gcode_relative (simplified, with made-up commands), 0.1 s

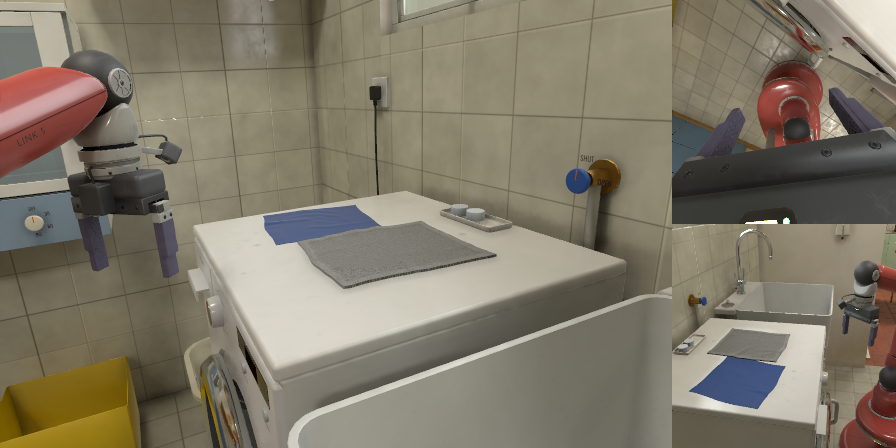R 342 -1 913, 0 -1 -100, 2 -100 1, 105. Camera -77 -450 1117, 89 35 -29, 35 -94 -5

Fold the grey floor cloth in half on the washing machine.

G91 G1 X12.1 Y-12.7 Z1.5 A-0.7 B0.0 C3.4 S90.0
